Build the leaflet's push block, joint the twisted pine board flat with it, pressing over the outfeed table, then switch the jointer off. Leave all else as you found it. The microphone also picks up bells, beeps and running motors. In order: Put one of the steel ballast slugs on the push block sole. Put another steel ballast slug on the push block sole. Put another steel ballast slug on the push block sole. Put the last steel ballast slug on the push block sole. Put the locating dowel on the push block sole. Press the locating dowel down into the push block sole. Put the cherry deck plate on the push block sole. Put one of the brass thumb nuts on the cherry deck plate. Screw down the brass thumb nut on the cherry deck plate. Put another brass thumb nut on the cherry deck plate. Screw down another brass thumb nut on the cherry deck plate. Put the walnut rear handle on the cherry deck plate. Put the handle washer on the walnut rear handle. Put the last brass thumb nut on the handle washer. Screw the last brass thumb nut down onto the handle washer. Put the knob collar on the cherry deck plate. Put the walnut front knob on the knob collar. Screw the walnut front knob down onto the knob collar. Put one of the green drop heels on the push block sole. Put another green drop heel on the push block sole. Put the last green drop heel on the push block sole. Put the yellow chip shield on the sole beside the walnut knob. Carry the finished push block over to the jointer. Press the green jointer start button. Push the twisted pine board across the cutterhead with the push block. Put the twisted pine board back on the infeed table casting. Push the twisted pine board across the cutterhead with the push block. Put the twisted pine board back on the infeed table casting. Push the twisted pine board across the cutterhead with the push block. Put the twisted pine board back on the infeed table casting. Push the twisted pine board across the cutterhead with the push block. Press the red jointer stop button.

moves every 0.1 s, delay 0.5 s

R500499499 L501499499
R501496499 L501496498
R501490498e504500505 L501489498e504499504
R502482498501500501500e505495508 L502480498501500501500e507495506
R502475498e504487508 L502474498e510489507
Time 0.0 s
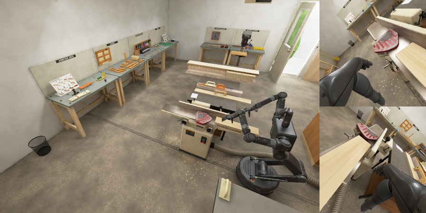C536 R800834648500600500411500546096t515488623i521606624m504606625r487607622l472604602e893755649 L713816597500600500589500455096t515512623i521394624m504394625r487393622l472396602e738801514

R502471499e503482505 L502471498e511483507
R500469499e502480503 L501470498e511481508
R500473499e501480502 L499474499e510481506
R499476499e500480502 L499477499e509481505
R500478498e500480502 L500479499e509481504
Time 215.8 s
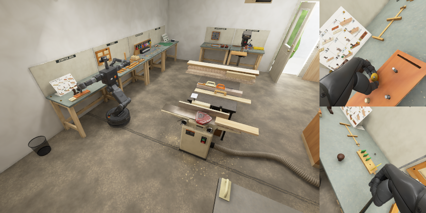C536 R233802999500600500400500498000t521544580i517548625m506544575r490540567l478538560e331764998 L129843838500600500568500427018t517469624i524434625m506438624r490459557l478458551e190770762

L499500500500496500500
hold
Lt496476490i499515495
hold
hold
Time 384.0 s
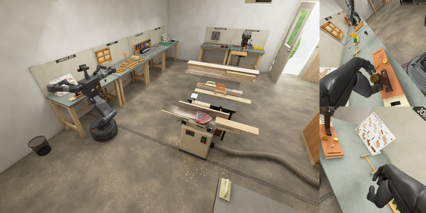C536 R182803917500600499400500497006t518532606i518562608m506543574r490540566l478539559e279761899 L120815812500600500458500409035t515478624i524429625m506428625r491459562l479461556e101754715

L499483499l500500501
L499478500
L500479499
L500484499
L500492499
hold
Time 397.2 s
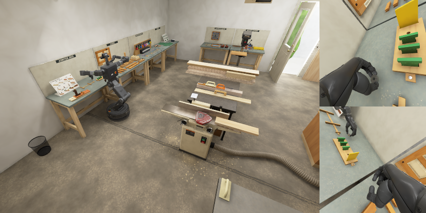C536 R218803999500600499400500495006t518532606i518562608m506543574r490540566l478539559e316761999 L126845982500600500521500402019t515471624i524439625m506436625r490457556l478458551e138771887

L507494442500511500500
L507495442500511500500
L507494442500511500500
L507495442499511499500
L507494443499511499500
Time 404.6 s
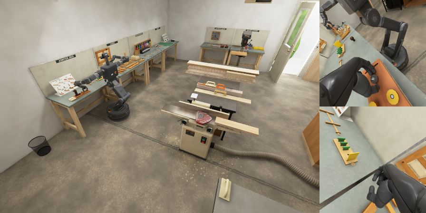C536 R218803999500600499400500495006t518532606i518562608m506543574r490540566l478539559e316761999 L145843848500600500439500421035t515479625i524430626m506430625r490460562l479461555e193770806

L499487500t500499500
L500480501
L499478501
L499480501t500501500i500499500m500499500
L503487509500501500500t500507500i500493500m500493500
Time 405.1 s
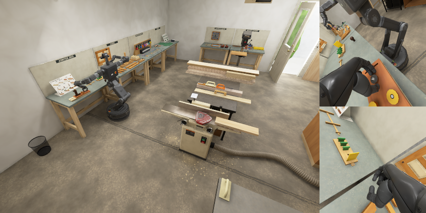C536 R218803999500600499400500495006t518532606i518562608m506543574r490540566l478539559e316761999 L145843848500600500439500421033t515477625i524430626m506430625r490460566l478461559e193770806

L507495519500502500500t500509500i500491500m500491500
L512499532500504500500t500508500
L516500543500505500500
L520500550500505500500
L521500552500505499500
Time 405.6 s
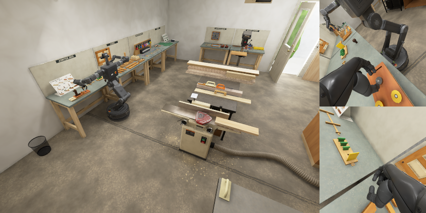C536 R218803999500600499400500495006t518532606i518562608m506543574r490540566l478539559e316761999 L145834848499600500439500421033t515477625i524429626m506429625r490460566l478461559e195770805

L522500552501505499500
L521501552501505500500
L521501551501505500500
L520500551500505500500
L520500550500505500500
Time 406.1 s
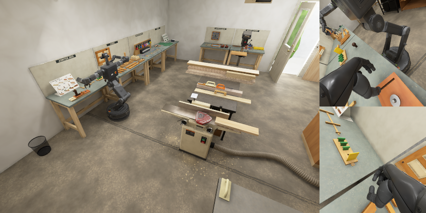C536 R218803999500600499400500495006t518532606i518562608m506543574r490540566l478539559e316761999 L153834867499600499434499425050t515486625i524421626m506421625r490460566l478461559e193770806

L520500551501505500500e459500525
L521500551501505499500e457499532
L520499551501505500500e456498537
L521501551501505500500e456500544
L521501552501506500500
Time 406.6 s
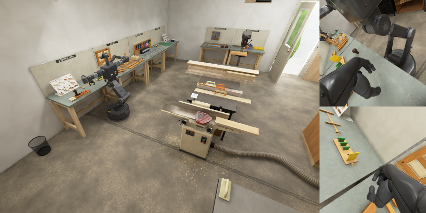C536 R218803999500600499400500495006t518532606i518562608m506543574r490540566l478539559e316761999 L164834893499600499427499432051t515486625i524421626m506421625r490460566l478461559e180770812

L521500551501506499500
L520500550501505500500
L520500550500505500500e469501562
L520500550500505500500e474499565
L520500551501505500500e480499565
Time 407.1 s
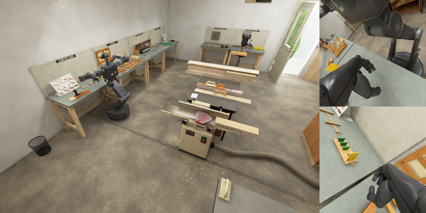C536 R218803999500600499400500495006t518532606i518562608m506543574r490540566l478539559e316761999 L176834918500600499421499439051t515486625i524421626m506421625r490460566l478461559e158770829

L521500551501505500500e486502565
L521500550501505500500e492504565
L520500548501505500500e497503561
L517500540501504500500e501502551
L513499531501503500500e503502539
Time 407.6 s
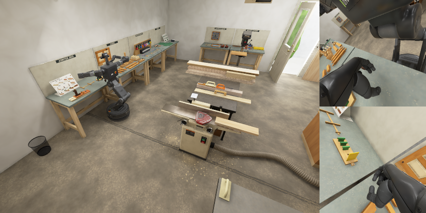C536 R218803999500600499400500495006t518532606i518562608m506543574r490540566l478539559e316760999 L187835944500600499415499447051t515486625i524421626m506421625r490460566l478461559e141771860

L508499517e502501521
L503499506
hold
hold
hold
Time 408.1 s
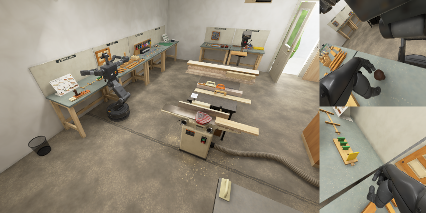C536 R218803999500600499400500495006t518532606i518562608m506543574r490540566l478539559e316761999 L197835968500600499411499454051t515486625i524421626m506421625r490460566l478461559e138772891

hold
hold
L500499498
hold
hold
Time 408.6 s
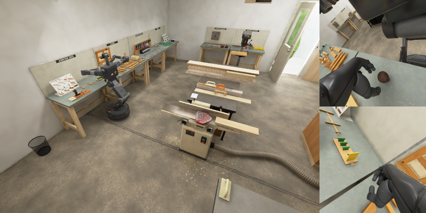C536 R218803999500600499400500495006t518532606i518562608m506543574r490540566l478539559e316761999 L199835971500600500411500454051t515486625i524421626m506421625r490460566l478461559e139772896

hold
L503504495500501499500
L506509492
L508515490
L506516492
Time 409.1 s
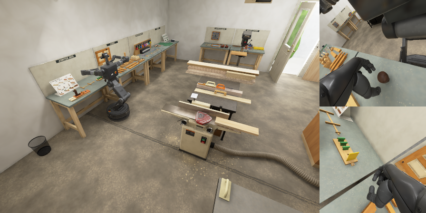C536 R218803999500600499400500495006t518532606i518562608m506543574r490540566l478539559e316761999 L199835971500600500411500454051t515486625i524421626m506421625r490460566l478461559e139772896

L504517494
L501515498
L500513499
L499509500
L499504499
hold
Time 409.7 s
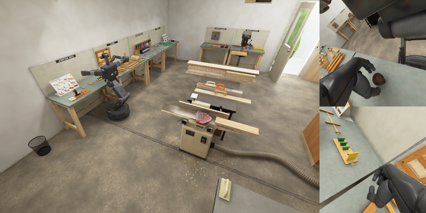C536 R218803999500600499400500495006t518532606i518562608m506543574r490540566l478539559e316761999 L201840968500600500411500455051t515486625i524421626m506421625r490460566l478461559e139775895

L500500499
Lt500496500i500503500m500503500
Lt500493500i500505500m500505500
Li500505500m500505500
L499499499t500495500i500506500m500505500
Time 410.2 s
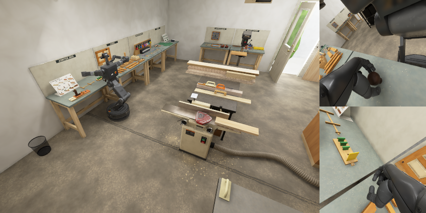C536 R218803999500600499400500495006t518532606i518562608m506543574r490540566l478539559e316761999 L202846967500600500411500455051t515486625i524421626m506421625r490460566l478461559e139779895

Lt500496500i500506500m500505500
Lt500495500i500506500m500501500
Lt500499500i500501500m500501500
Lt501491498i499504499m500504499r500500499l501499499
Lt501484496i499507498m500508497r500500497l501499497
Lt502479494i499510497m500510496
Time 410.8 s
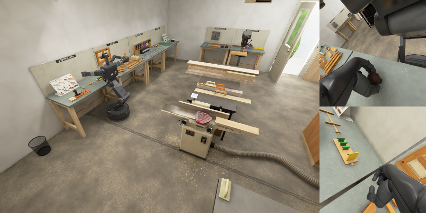C536 R218803999500600499400500495006t518532606i518562608m506543574r490540566l478539559e316761999 L202846967500600500411500455039t515480625i524426626m506426625r490460566l478461559e139779895

Lr500500497l501500497
Lt502479495i498511498m499510498r500500497l501500498
Ll500500498
Lm500510497r500500497l500500498
hold
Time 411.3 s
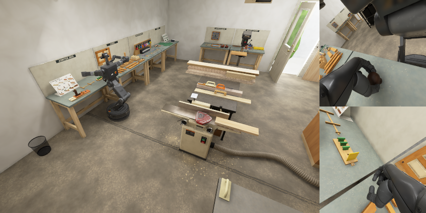C536 R218803999500600499400500495006t518532606i518562608m506543574r490540566l478539559e316761999 L202846967500600500411500455035t515478624i524429626m506427625r490460565l479461558e139779895

Lt501480495i499511497r500499497l500499498
hold
hold
Lt501479495r500499498l500499498
L500496499
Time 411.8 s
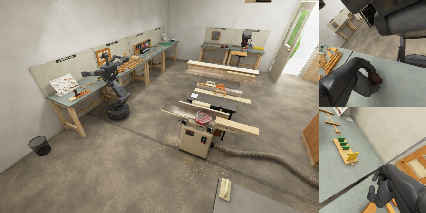C536 R218803999500600499400500495006t518532606i518562608m506543574r490540566l478539559e316761999 L202846967500600500411500455034t515478624i524429626m506428625r490460560l479460554e139779895

L499492498
L497488494500498500500r499498499e498489494
L493486487500496500500e497486484
L486487472500492500500e497486464
L480490459500487500500e499488444
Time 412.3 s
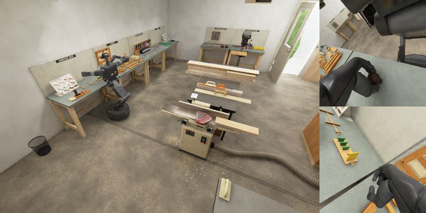C536 R218803999500600499400500495006t518532606i518562608m506543574r490540566l478539559e316761999 L202846967500600500411500455034t515478624i524430625m506428625r490459557l478459552e139779895

L476492450500485500500e504489430
L476493449500485500500e511491428
L476493450500485500500e519493427
L476493450499484500500e527494426
L475492449499484500500e536493425
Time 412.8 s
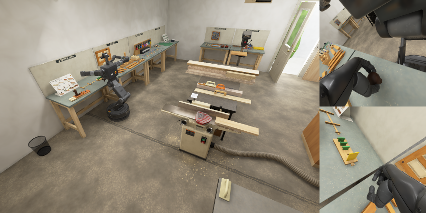C536 R218803999500600499400500495006t518532606i518562608m506543574r490540566l478539559e316761999 L198841960500600500415500448034t515478624i524430625m507428625r490457556l478459551e138774888

L474493448499484500500
L474493447500484500500
L474493448500484500500
L475493449499484500500
L475493450499484500500
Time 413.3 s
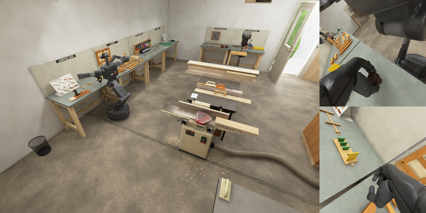C536 R218803999500600499400500495006t518532606i518562608m506543574r490540566l478539559e316761999 L185837935500600500432500427034t515478624i524430625m507428625r490457556l478459551e145770850

L473493449499484500500t503479495
L473493448499484500500e560505475
L473493447499484499500e555508481
L474493450500484499500
L474493450500484500500
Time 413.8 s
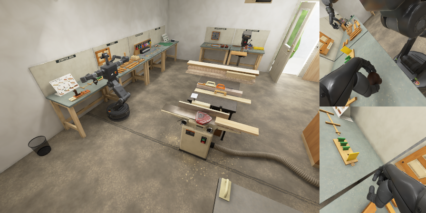C536 R218803999500600499400500495006t518532606i518562608m506543574r490540566l478539559e316761999 L173834909500600501455501411034t515478624i524430625m507428625r490457556l478459551e172770817

L473493450499484500500
L474493450499484500500e528506498
L474493450499484500500
L474493449499484500500
L475493450499485500500
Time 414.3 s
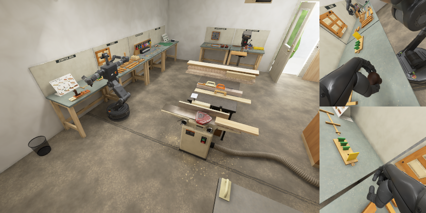C536 R218803999500600499400500495006t518532606i518562608m506543574r490540566l478539559e316761999 L160830883500600501482501402034t516478624i524430625m507428625r490457556l478459551e200773804

L479494459499487500500
L484496470499490500500
L491498485e503502500
L496499495e502503500
L499499500500500500500
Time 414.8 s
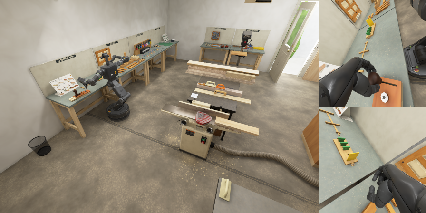C536 R218803999500600499400500495006t518532606i518562608m506543574r490540566l478539559e316761999 L147827858500600501510501401034t516478624i524430625m507428625r490457556l478459551e214775802

L499499501
hold
L500500502
L501502502
L503503503
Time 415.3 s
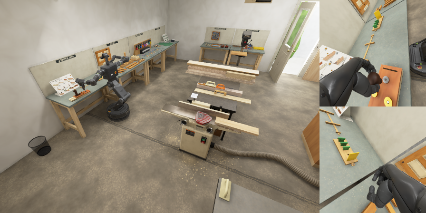C536 R218803999500600499400500495006t518532606i518562608m506543574r490540566l478539559e316761999 L141825847500600500521500402034t516478624i524430625m507428625r490457556l478459551e216775802

L503504503t501479495
L504504503
L503504503
L503503503
L503503502
L502504502
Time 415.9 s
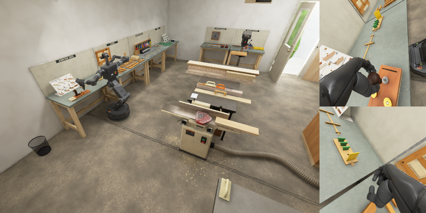C536 R218803999500600499400500495006t518532606i518562608m506543574r490540566l478539559e316761999 L142826847500600500521500402034t516478624i524430625m507428625r490457556l478459551e217775802

L501505501
L499505501
L499504501
L499503501
L499499500
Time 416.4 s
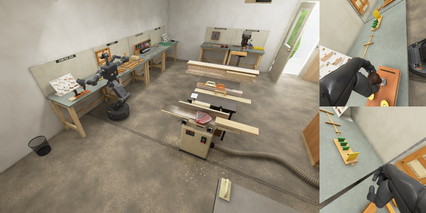C536 R218803999500600499400500495006t518532606i518562608m506543574r490540566l478539559e316761999 L144828849500600500521500402034t515478624i524430625m507428625r490457556l478459551e218775802

L499499500
hold
hold
hold
hold
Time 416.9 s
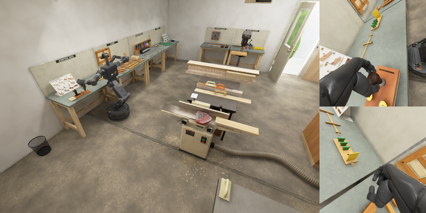C536 R218803999500600499400500495006t518532606i518562608m506543574r490540566l478539559e316761999 L144830849500600500521500402034t515478624i524430625m507428625r490457556l478459551e218775802

hold
hold
L499501500
L499503500
L500504501
L499499500
L499499500
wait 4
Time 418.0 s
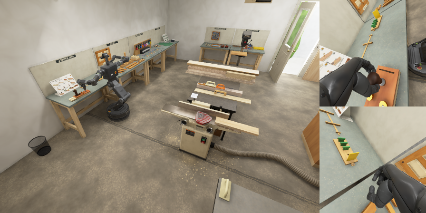C536 R218803999500600499400500495006t518532606i518562608m506543574r490540566l478539559e316761999 L144830849500600501521501402034t515478624i524430625m506429625r490457556l478459551e218775802

hold
L499500500
L499501500
hold
hold
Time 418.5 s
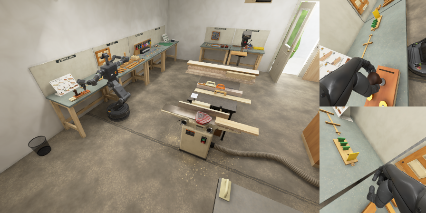C536 R218803999500600499400500495006t518532606i518562608m506543574r490540566l478539559e316761999 L144830849500600500521500402034t515478624i524430625m506429625r490457556l478459551e218775802

hold
L500501500
hold
hold
L500501501
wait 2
L499500501
L498500501
L498501501
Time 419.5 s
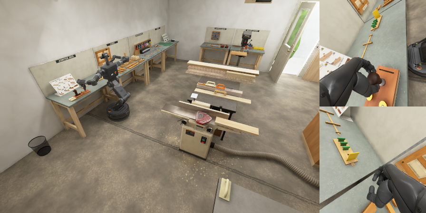C536 R218803999500600499400500495006t518532606i518562608m506543574r490540566l478539559e316761999 L144830849500600500521500402034t515478624i524430625m506428625r490457556l478459551e218775801

L497501501
L498501500
L498500499
hold
L499501498
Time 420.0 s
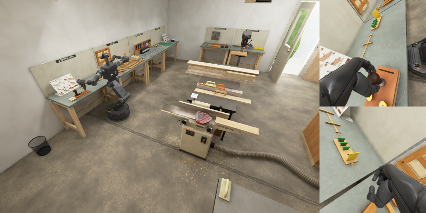C536 R218803999500600499400500495006t518532606i518562608m506543574r490540566l478539559e316761999 L144830849500600500521500402034t515478624i524430625m506428625r490457556l478459551e218775801

L500501498
L501501499
L501500499
L501500500
L501501501
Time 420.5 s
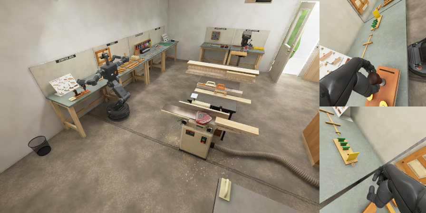C536 R218803999500600499400500495006t518532606i518562608m506543574r490540566l478539559e316761999 L144830849500600500521500402034t515478624i524430625m507428625r490457556l478459551e218775802

L500501502
L499500503
L498500503
L498500503
hold
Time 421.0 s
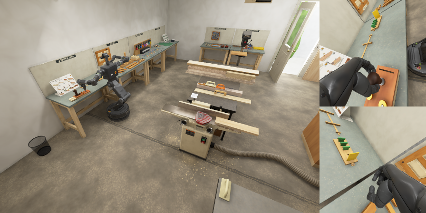C536 R218803999500600499400500495006t518532606i518562608m506543574r490540566l478539559e316761999 L145830848500600500521500402034t515478624i524430625m507428625r490457556l478459551e219775802

hold
L498500502
L498501502
L499503502
L499505502
